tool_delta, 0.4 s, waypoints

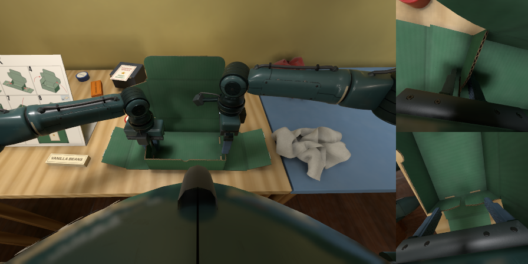R 84 442 331, 0 100 -1, 2 1 100, 98. L -160 509 333, 0 100 0, 100 0 -2, 26. Base. Head 0 52. Camera 528, 0 79 62, 100 0 0

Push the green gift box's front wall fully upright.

R500499509502500500501 L501503501500500500474 B500500500 E500499
